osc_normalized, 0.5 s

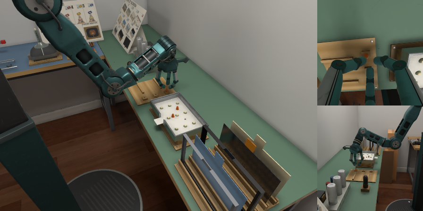R 523 -47 59, 0 1 -100, -84 -54 0, 19, tips 0 -18 152, 15 9 152, -15 9 152. Base. Camera -116 -620 643, 54 54 -64, 70 -71 -1

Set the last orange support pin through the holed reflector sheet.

[0.038, 0.053, -0.051, -0.016, 0.004, 0.008, 0.73, 0.000, 0.000, 0.000, 0.000, 0.000, 0.000, 0.000, 0.000, 0.000, 0.000, 0.000, 0.000]
